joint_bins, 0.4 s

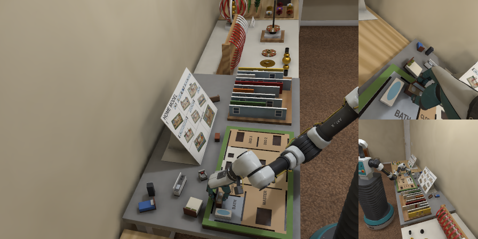R joints 22 27 90 -4 -88 54, 501 -486 62, 0 0 -100, 51 -86 0, 16, tips 15 29 125, 24 60 126, 5 60 126, -10 43 56, -22 42 51. Torso joints 331. Base. Camera 1056 41 1078, -49 -61 -62, -71 69 -12

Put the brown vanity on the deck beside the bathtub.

128 128 126 128 130 128 4 127 128 127 128 128 128 128 128 128 128 128 128 128 128 128 128 128 128 128
